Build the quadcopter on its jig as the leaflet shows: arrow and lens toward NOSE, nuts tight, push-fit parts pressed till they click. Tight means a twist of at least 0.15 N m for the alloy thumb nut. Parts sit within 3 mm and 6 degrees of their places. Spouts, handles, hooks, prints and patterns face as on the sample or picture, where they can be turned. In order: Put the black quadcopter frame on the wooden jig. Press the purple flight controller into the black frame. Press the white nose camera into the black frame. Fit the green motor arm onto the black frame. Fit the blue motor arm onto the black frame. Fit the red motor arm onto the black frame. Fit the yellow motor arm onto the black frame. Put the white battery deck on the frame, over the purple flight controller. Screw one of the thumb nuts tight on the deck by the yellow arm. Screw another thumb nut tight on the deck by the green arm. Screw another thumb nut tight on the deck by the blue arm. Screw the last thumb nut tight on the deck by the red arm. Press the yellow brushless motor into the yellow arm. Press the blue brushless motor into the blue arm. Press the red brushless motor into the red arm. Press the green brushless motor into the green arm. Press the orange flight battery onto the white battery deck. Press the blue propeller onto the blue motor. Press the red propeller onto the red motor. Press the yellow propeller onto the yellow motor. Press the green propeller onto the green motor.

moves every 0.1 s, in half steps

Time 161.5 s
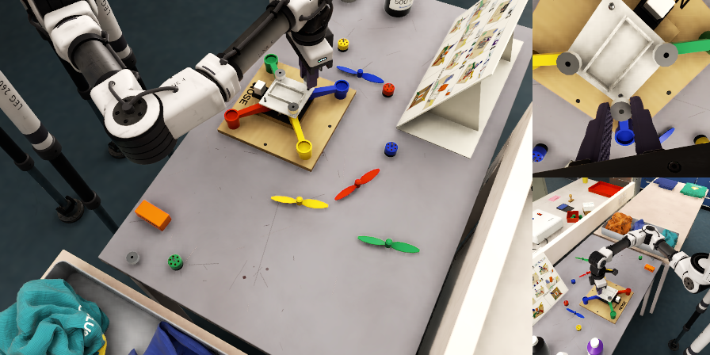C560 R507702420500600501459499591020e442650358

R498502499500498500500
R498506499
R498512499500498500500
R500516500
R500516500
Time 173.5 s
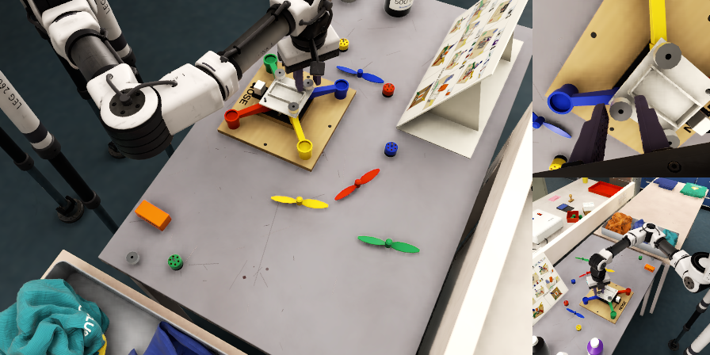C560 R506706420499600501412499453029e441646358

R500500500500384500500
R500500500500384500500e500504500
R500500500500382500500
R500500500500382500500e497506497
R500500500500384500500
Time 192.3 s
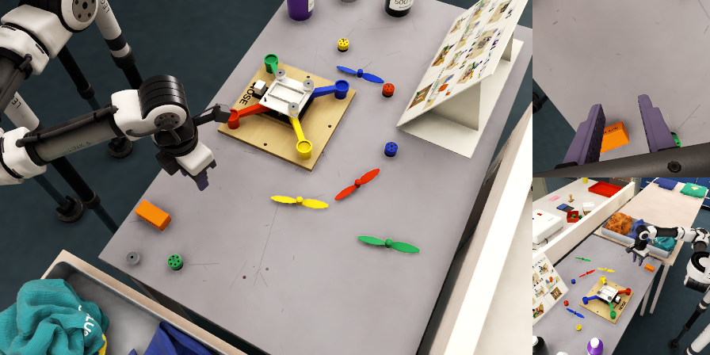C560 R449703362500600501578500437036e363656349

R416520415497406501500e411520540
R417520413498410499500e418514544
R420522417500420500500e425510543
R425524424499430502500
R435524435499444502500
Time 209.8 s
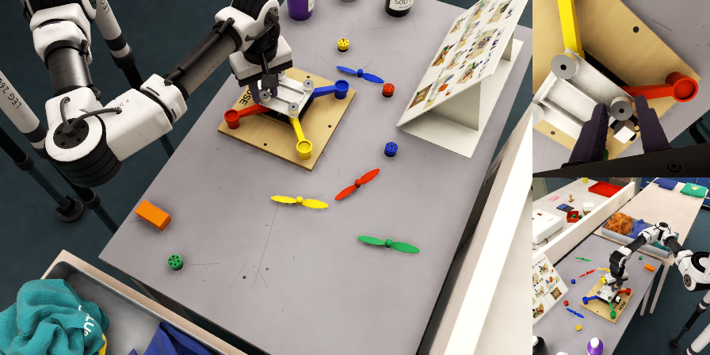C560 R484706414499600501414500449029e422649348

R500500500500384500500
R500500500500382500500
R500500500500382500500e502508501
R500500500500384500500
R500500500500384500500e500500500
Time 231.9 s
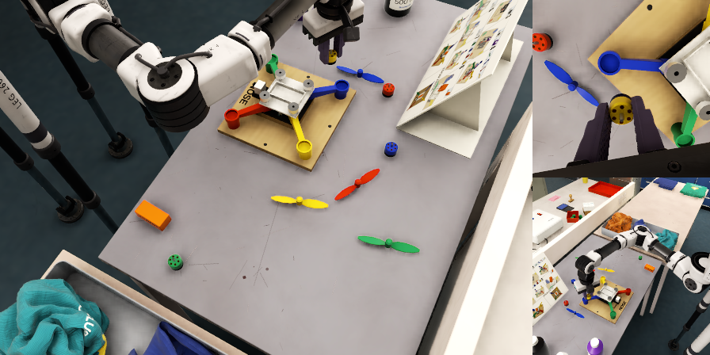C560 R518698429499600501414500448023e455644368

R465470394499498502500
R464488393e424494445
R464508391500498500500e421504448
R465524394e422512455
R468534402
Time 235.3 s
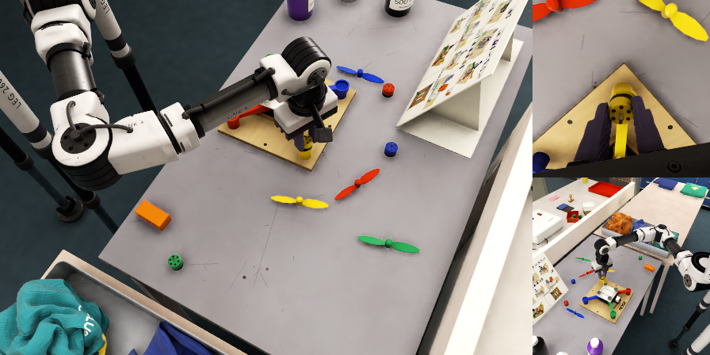C560 R504711387500600501416500446023e423653348

R498496499
hold
R500498500
R500506500
R500512500
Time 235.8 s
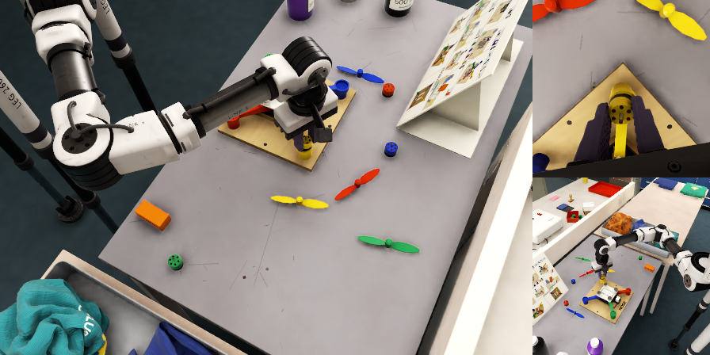C560 R504711387499600500416500446023e423653348

hold
hold
R500502500
R500496500
hold
R500498500
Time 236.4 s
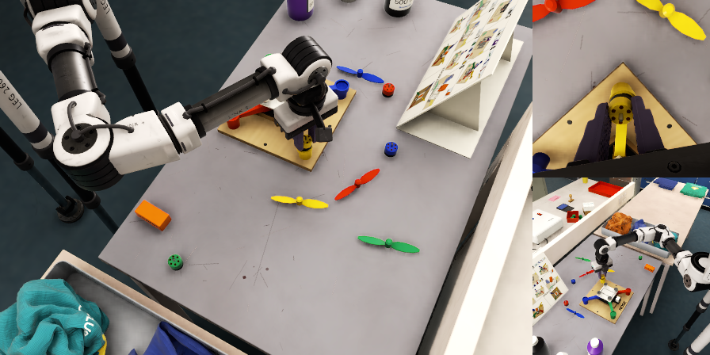C560 R504711387499600500416499446023e423653348

R500506500
R500512500
hold
hold
R500502500
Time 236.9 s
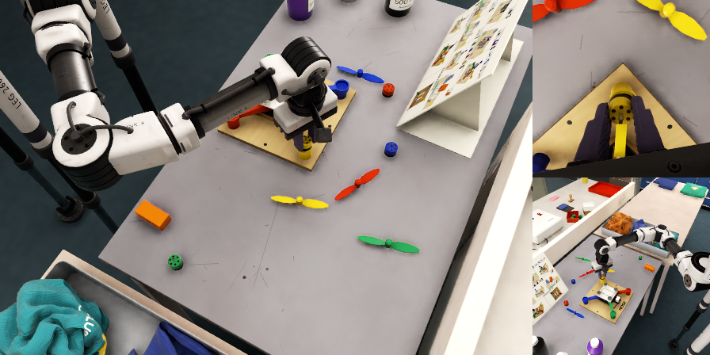C560 R504711387499600501416500446023e423653348

R500496500500498500500e501492498
Re500492500
R500498500
R500506500
R500512500
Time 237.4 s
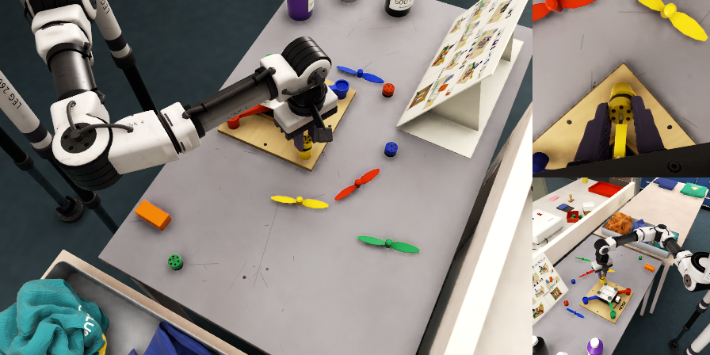C560 R504711387500600501416500445023e423652348

R500510500
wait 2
R500502500
R498496499499502502500
hold
R500498500
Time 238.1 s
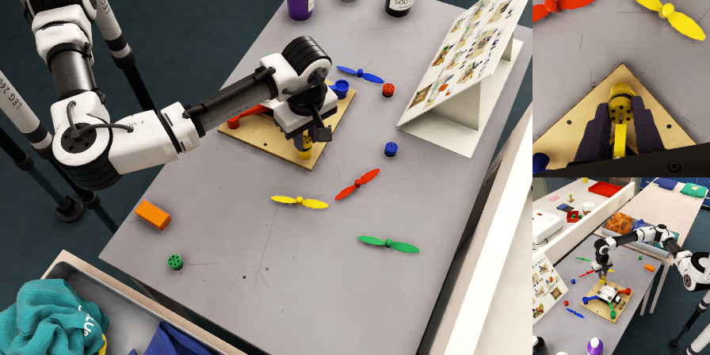C560 R504711387499600500416499446023e423652348

R500506500
R500512500
R500512500
R500514500
R500516500
hold
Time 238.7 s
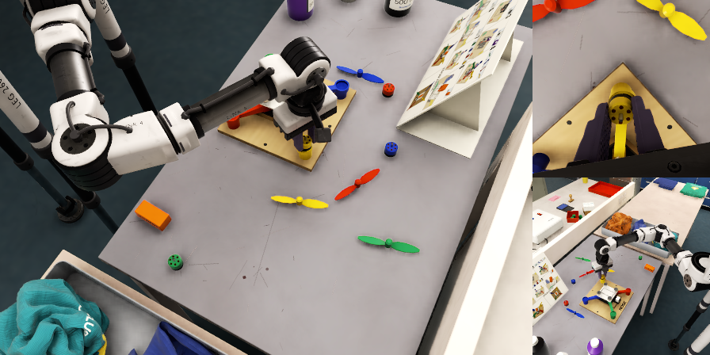C560 R504711387500600500416500446023e422653348

hold
R500506500
R501498498501498503500
R501496498
R500498500
R500506500
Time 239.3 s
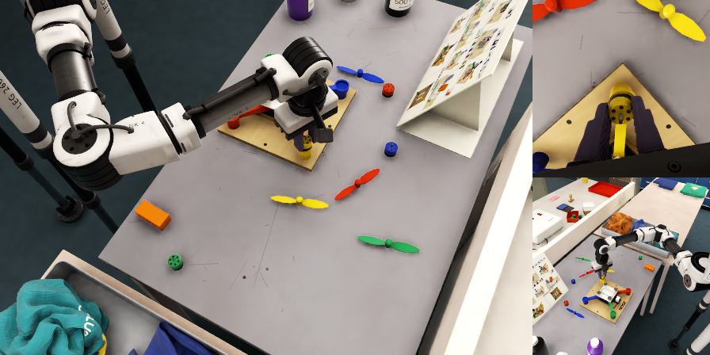C560 R504711387499600501416499446023e423653348

R500512500
R500512500e498500499
R500516500e498500499
hold
hold
R500506500
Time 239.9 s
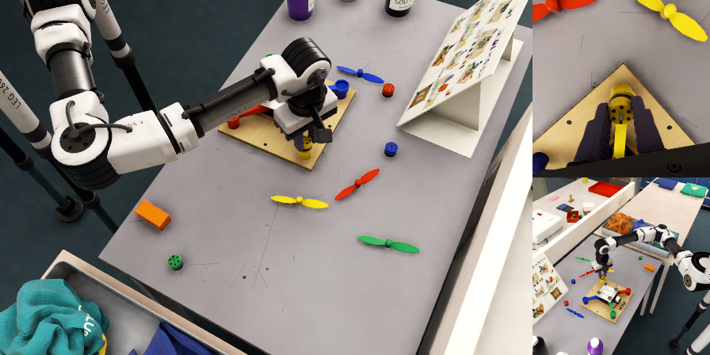C560 R504711387500600501416500446023e422653348

R501498503499502502500
R501496503
R499498502
R500506500
R500512500
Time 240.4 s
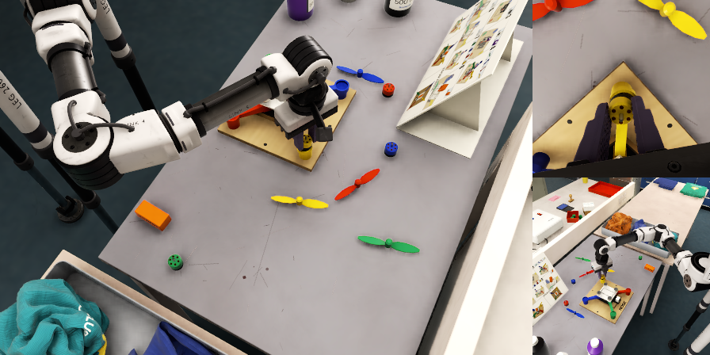C560 R504711387499600501416499446023e423653349

R500512500
R500516500
hold
hold
R498506499
R497498497
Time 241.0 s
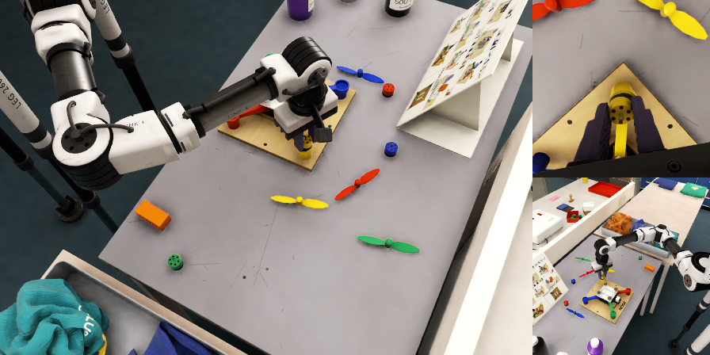C560 R504711387499600501416500446023e423653349

R497496497
R498498499500498500500
R500506500
R500512500
R500512500
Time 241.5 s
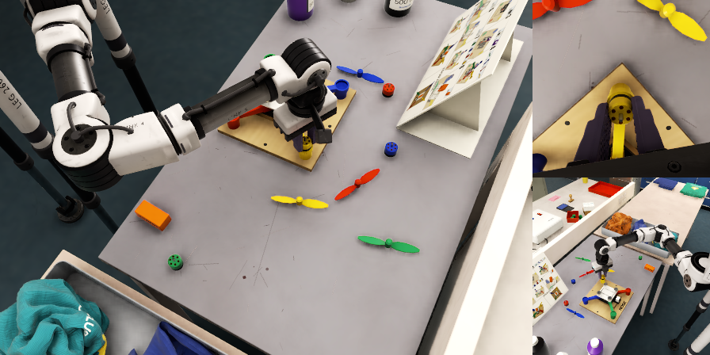C560 R504712387499600501416499445023e422653348

R500508500
hold
hold
R500516500
R500526500e500506500
R501534498
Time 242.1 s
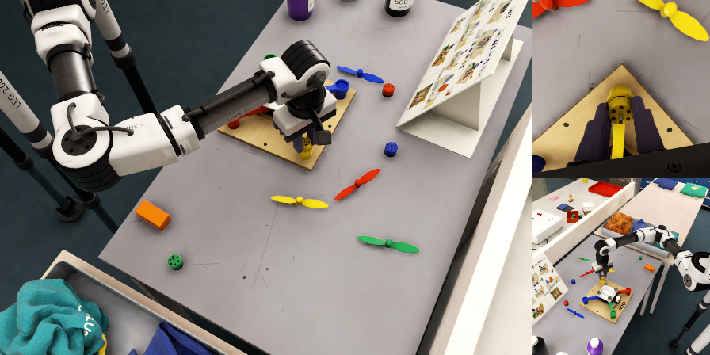C560 R504713387499600501416500445023e422654348

R501542498
hold
hold
R499522497
R498504499499502502510
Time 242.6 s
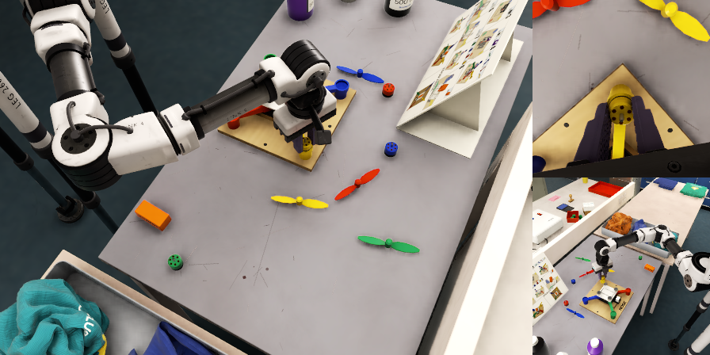C560 R504713387500600500416500445023e422654348

R498500499
R500500500500500500500
hold
hold
hold
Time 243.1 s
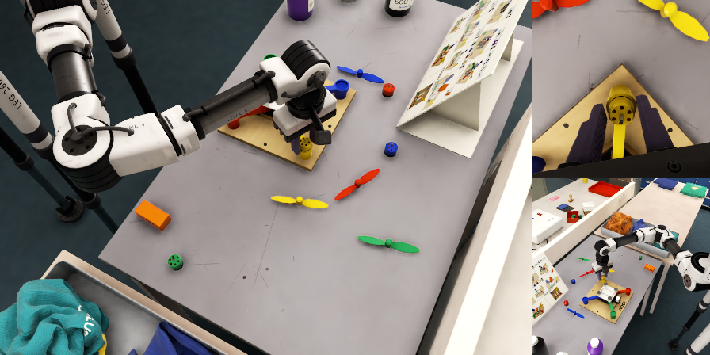C560 R504713387499600500416500446033e422654348

R500496500
R500482500
R503464499500498500506
R513448500e509466504
R530442503500498500500
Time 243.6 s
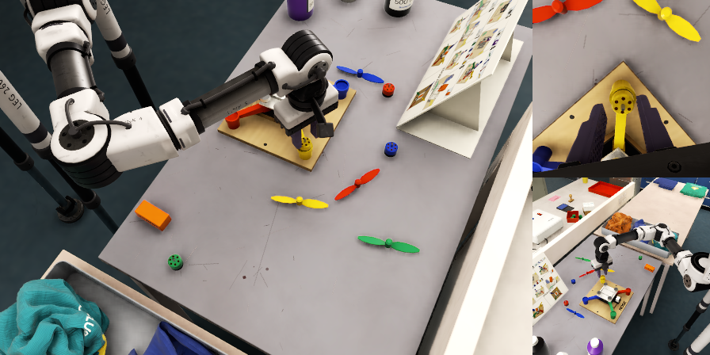C560 R505706387499600500416499445033e423650349

R564458505
R594482506500496500500
R610508505e591500546
R611522503500496500500e592508554
R604530504e584514556
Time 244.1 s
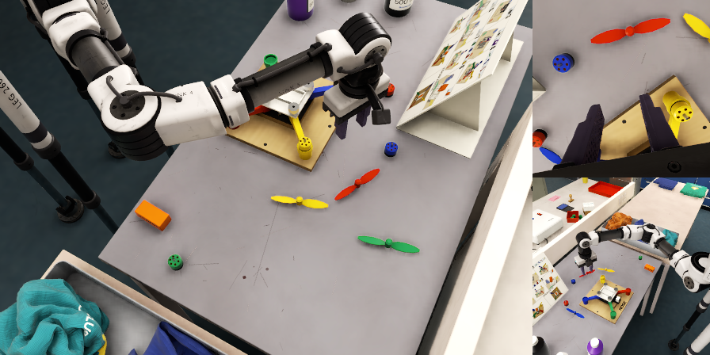C560 R529702388498600500418499443039e444647359

R592536505499498497500e571516555
R575536504499498497500e561518550
R559534501e544516542
R538534500
R521532498
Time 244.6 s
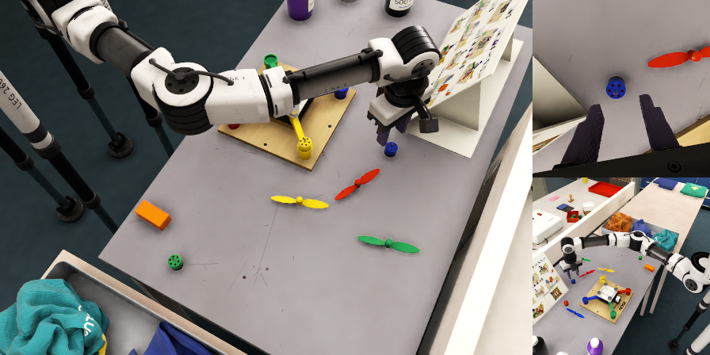C560 R547711389498600500419499441039e459652371

R510518498
hold
hold
hold
R500516500
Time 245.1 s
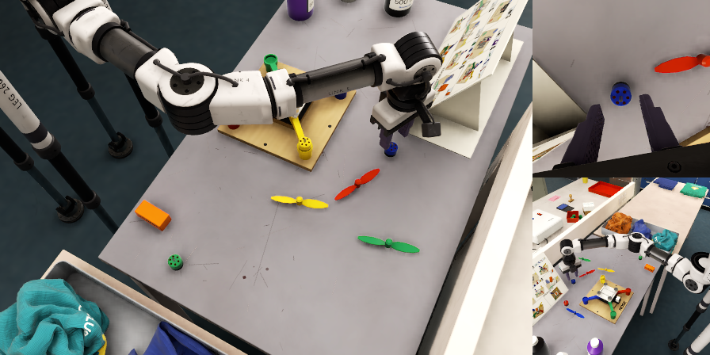C560 R548714388499600500419499441039e460653372

R500530500
R500536500
R500534500
R500528500
R500520500
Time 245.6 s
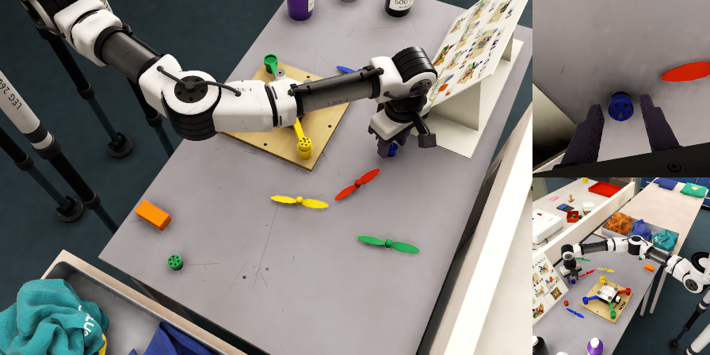C560 R548722388499600500419499441039e460657373

R500510500
hold
hold
R500500500500500500461
hold
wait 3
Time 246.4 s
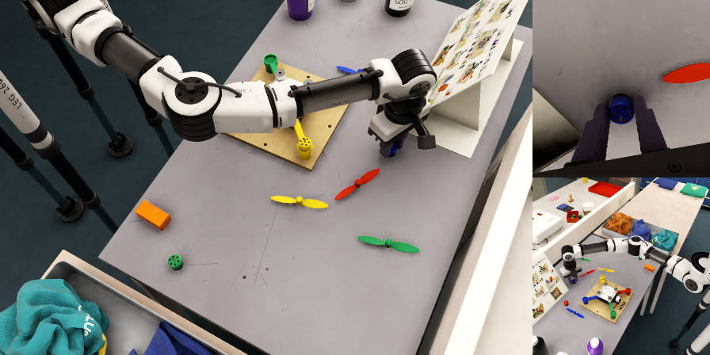C560 R548723389499600500419499441024e460658373

hold
hold
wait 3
R500482500500498500500
R498464504e501478498
R487452518e495470491
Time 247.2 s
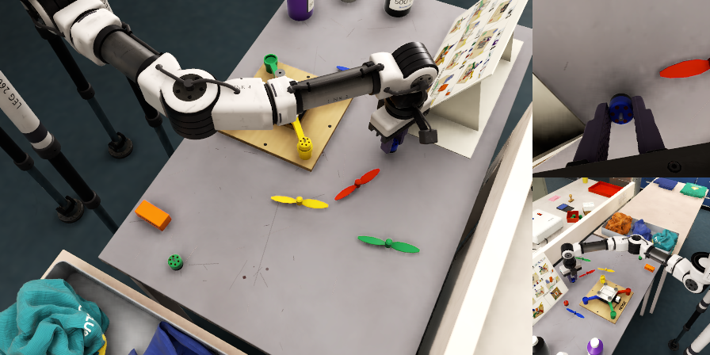C560 R548718389499600500419499441023e460656372

R476450537e489470486
R462450559502502501500
R450452578502506501500
R443460590502508501500
R440466591499508502500e489482490
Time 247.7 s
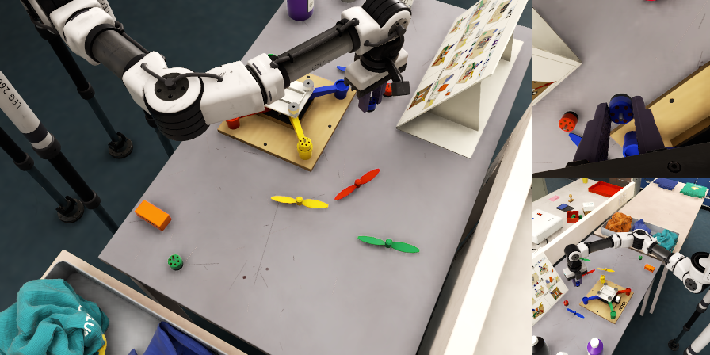C560 R536706408500600500417500444023e455650368

R444476589499508502500e498480499
R450488580502506501500e503486503
R461510561502504501500e500508500
R474524541e502512501
R487534523
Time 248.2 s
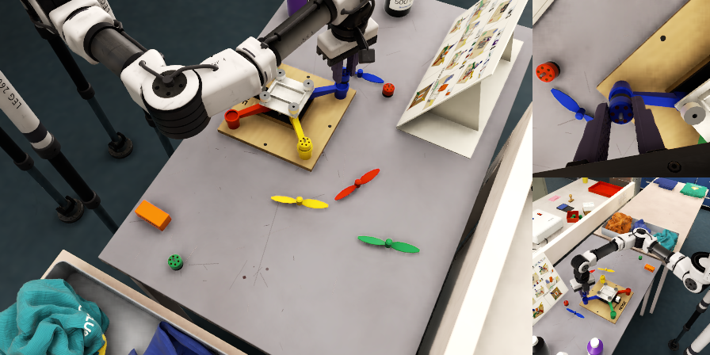C560 R525707425499600500415499448023e455649368

R497532507
R500518500
hold
R500500500
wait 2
R502502501
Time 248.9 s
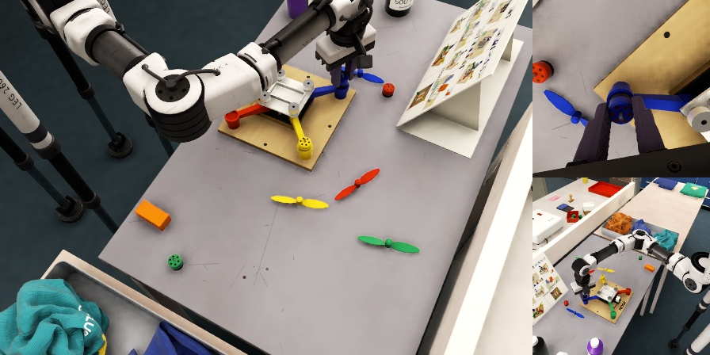C560 R525710425499600500415499448023e455651368

R502506501
R500512500
R500514500
R500510500
R500506500
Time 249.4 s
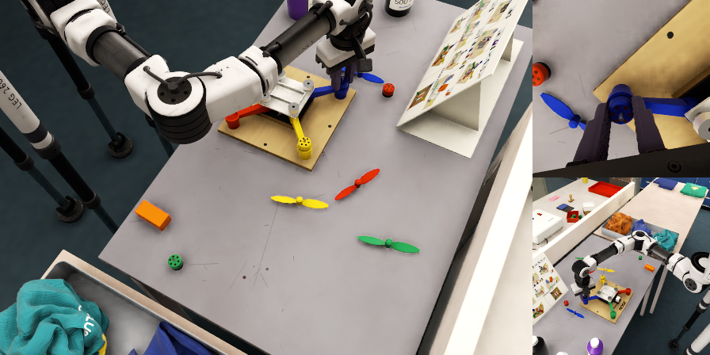C560 R525713425499600500415499448023e455652368

R500504500
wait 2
R500516500
R500528500
R500536500
R501546498
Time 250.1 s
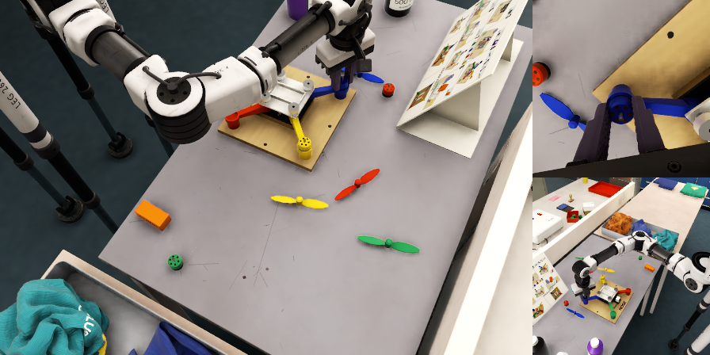C560 R525713425500600500415500448023e455653368

hold
R501548498
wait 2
R500524500
R500506500501500503510e502492501
R500502500e500492500
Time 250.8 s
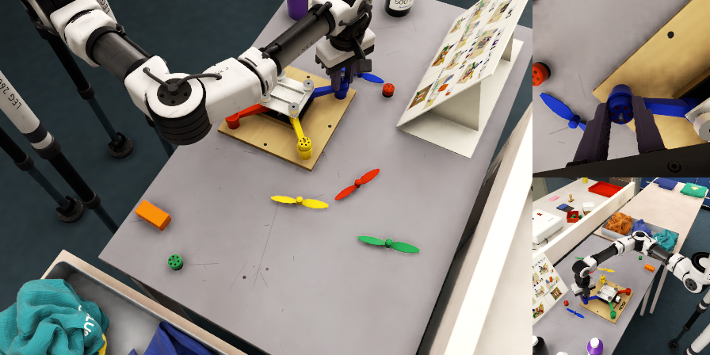C560 R525713425499600500415500448023e455653368

hold
R500500500
R500496500
R500478500
R504460500500498500505
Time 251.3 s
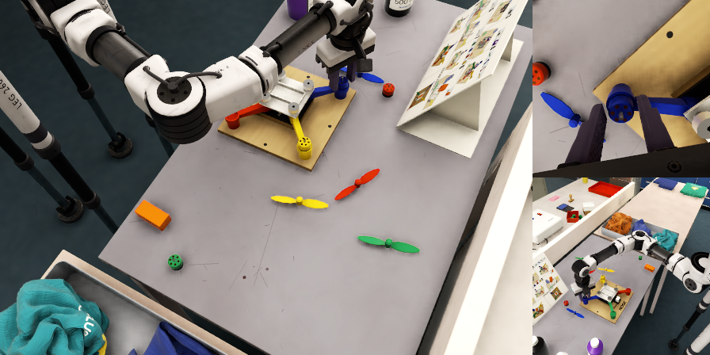C560 R525711425499600501415499448033e455652368

R525448503
R550450506498502499500
R576480507500506500500e545486550
R591516507500508500500e553502562
R585538506500508500500e550512563
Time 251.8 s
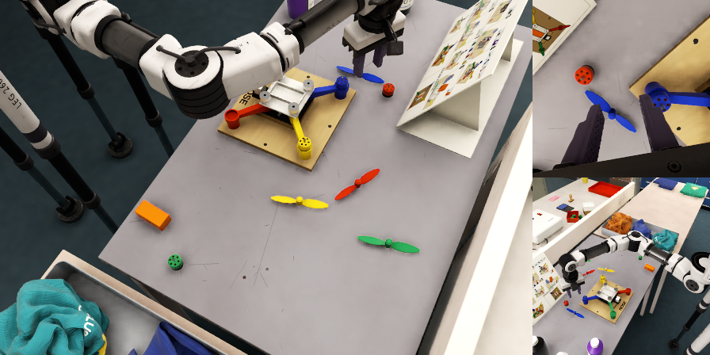C560 R540704426498600500413499450038e464648378

R568544505e539522553
R546542501499502497500e527524537
R526538501499502497500e512518521
R511522501
hold
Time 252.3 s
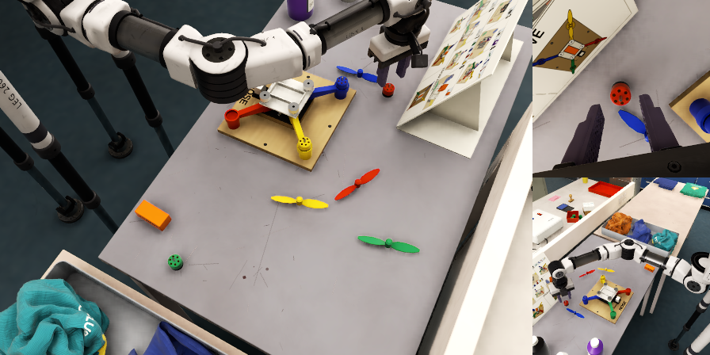C560 R551714427499600500412499452038e471652387

hold
R501516498
R501532498
R500536500
R500532500
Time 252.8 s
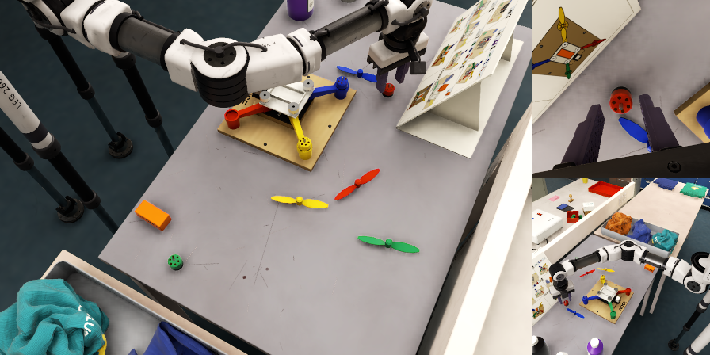C560 R551719427499600500412499452038e471655387

R500526500
R500520500
R500510500
hold
hold
R500500500500500500461
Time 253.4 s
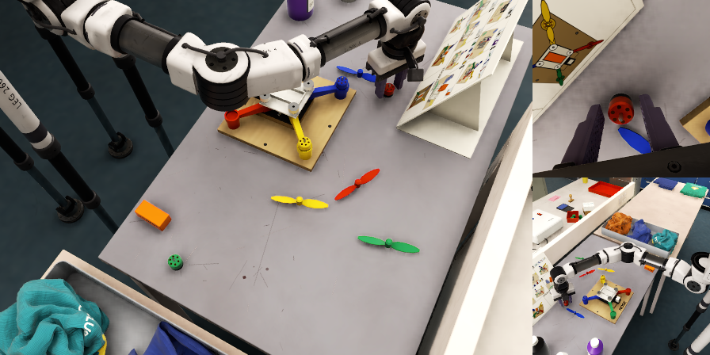C560 R551723427499600500412499452038e471658387

hold
hold
hold
hold
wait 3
R500482500
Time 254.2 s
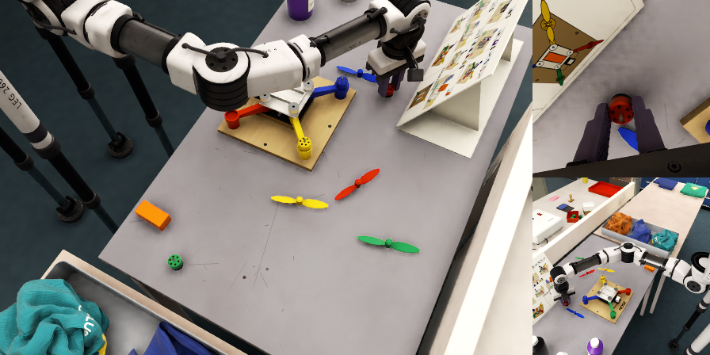C560 R551723427499600500412499452023e471658387

R494460499500498500500
R474442495500496500500e484466473
R452432489500494500500
R428424484499494502500
R412420481501492503500e443462432
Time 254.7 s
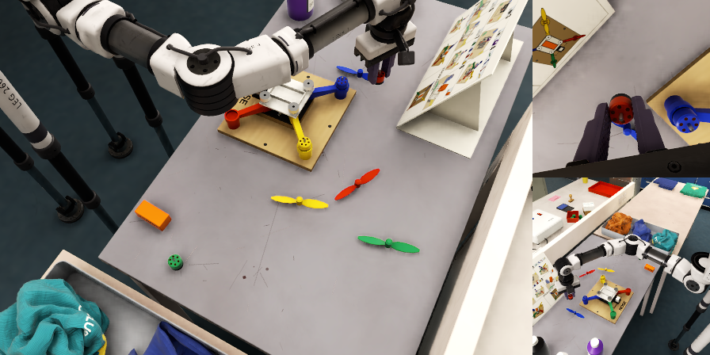C560 R542707425500600500414499449023e465650378

R396428476501490503500e432464427
R386442474499488502500e424472427
R380462473499486502500e419480432
R374478473501484503500e413490436
R372490472501484503500e404500436
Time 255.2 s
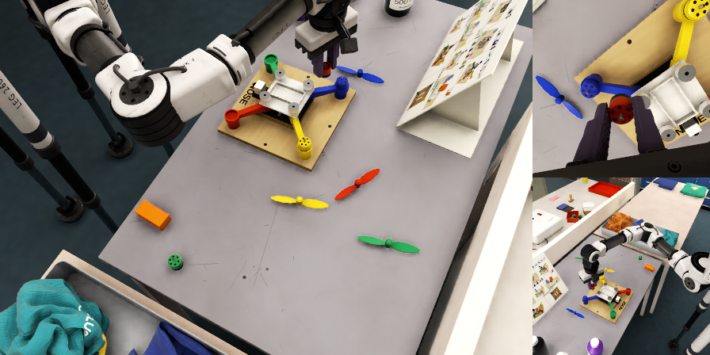C560 R511693418500600500420500439023e444643359

R370500471501484503500e401506443
R370506471501484503500
R374512473502486501500
R386526476502488501500
R400542478501490503500
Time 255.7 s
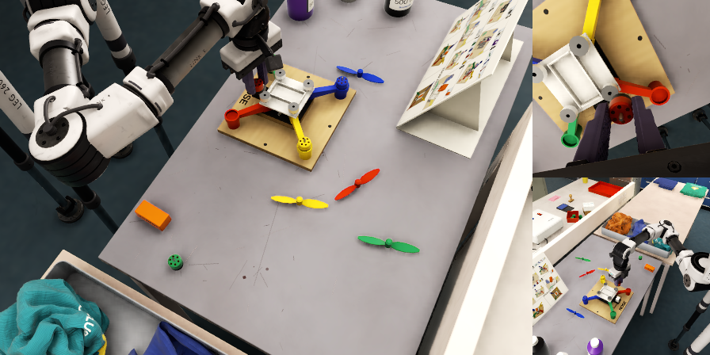C560 R478696411501600501429501429023e415648346

R424552483499494502500
R447554486499496502500e441524488
R472548494
R490538498
R500522500
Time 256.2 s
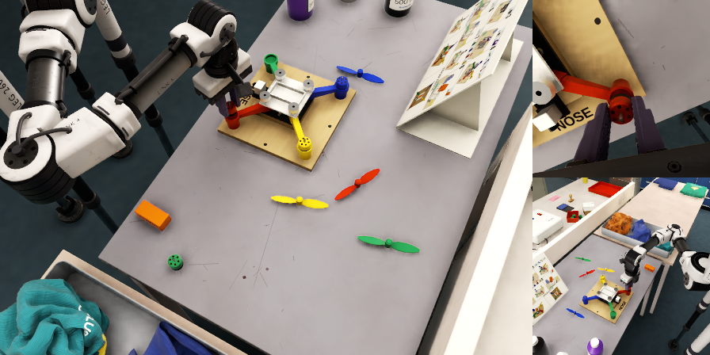C560 R466708408499600501432500427023e402655344

hold
hold
hold
R499502502
R499504502
R500510500
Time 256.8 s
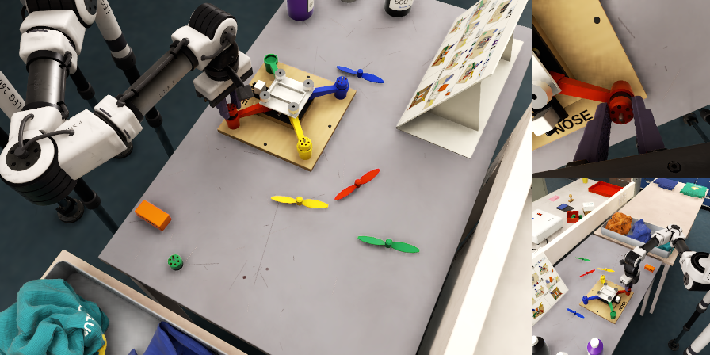C560 R466710409499600501432500427023e402655344

R500514500
R500512500
R500506500
hold
hold
R500512500
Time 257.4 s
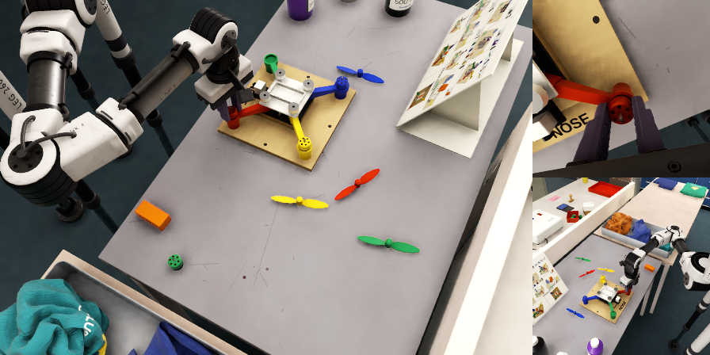C560 R466712409500600501432500427023e402656344

R498520499
R500526500500502500500
R501532498
hold
hold
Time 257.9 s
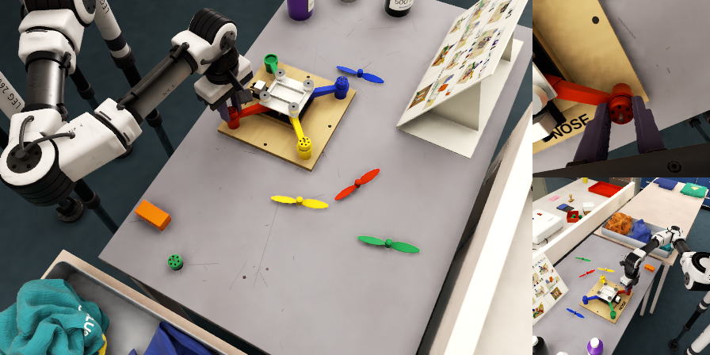C560 R466712409500600501431501427023e402657344

R500518500
R500504500500500500510
R500500500
hold
hold
hold
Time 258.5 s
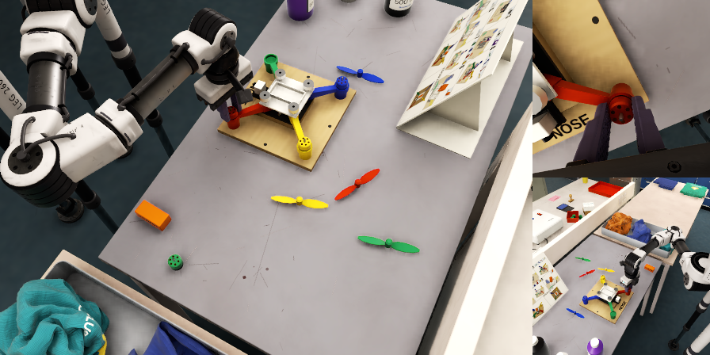C560 R466712409500600501431501427023e402657344

hold
hold
hold
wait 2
R500498500
R500480500500498500500
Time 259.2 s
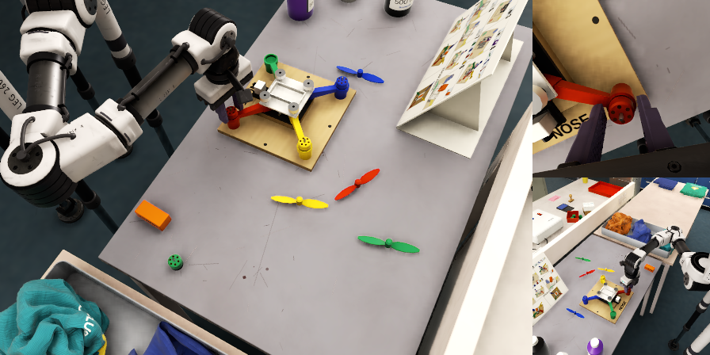C560 R466712409500600501431501427033e402657344

R498460495500496500506e498472499
R493448477
R484446453
R475464420
R465486394
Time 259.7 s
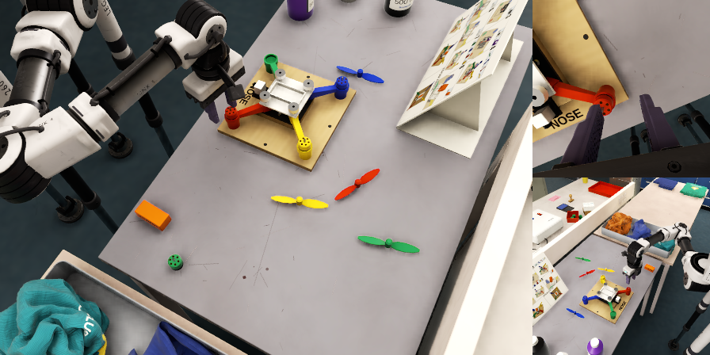C560 R463700398501600501433501426039e391652344

R462500381e388508510
R461506379499498502500
R461512379
R463514379e424514522
R463516379500498500500e437510522
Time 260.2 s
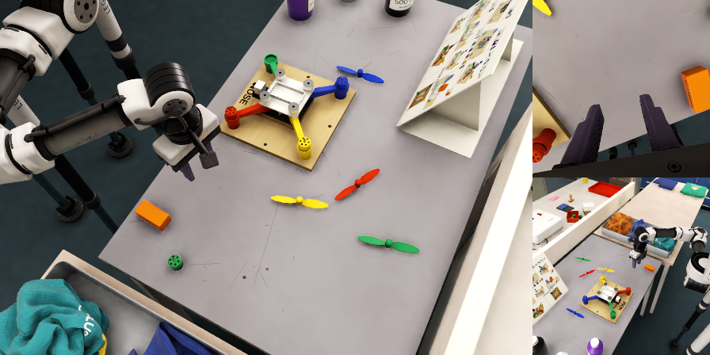C560 R453702366500600501433501426039e364656349

R462520381e451508519
R464522387e459510516
R468522397e474508512
R474524413497498501500e481510509
R480526429e491510505
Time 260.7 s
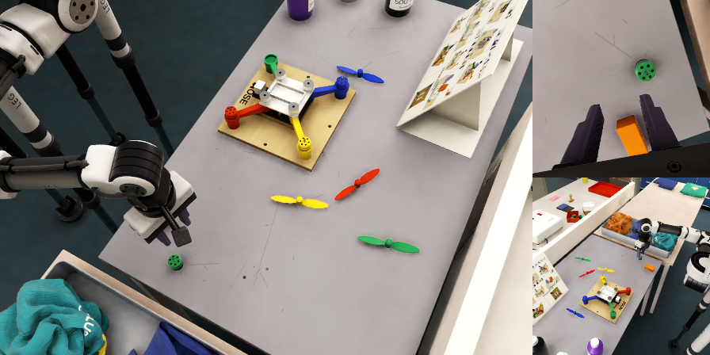C560 R443708338500600502434501425039e355658353

R485526451e494512504
R491526472e497510503
R497516488e497502501
R500506496
hold
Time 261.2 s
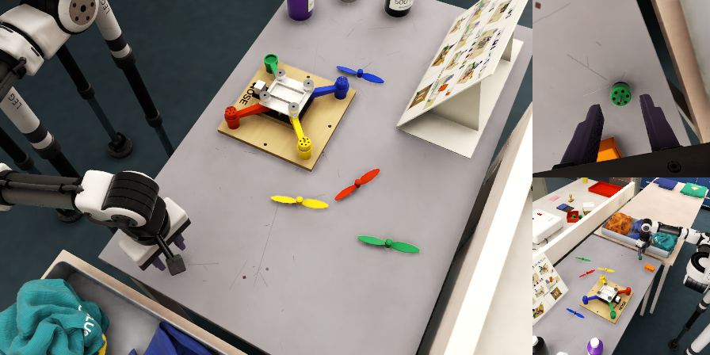C560 R441713330500600501435501424039e354660353

hold
R502514501
R502530501
R500536500
R498532499
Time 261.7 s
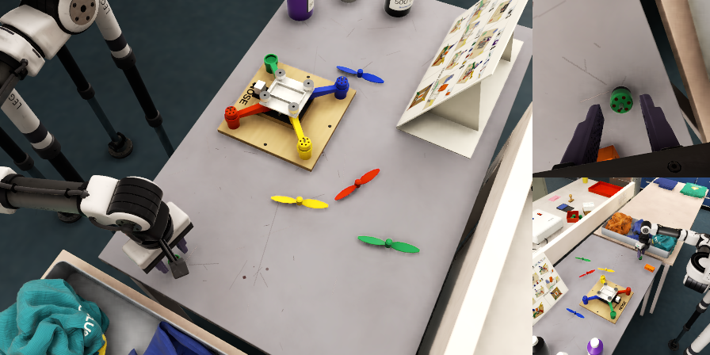C560 R441718330500600501435501424039e354663353

R500526500
R500520500
hold
hold
R500500500500500500460
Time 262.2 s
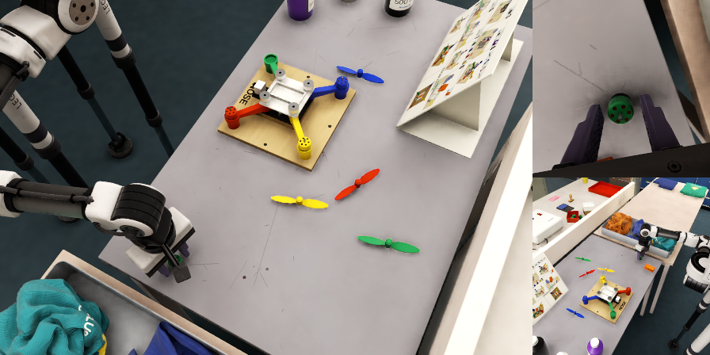C560 R441722330500600501435501424039e354665354

hold
hold
hold
hold
hold
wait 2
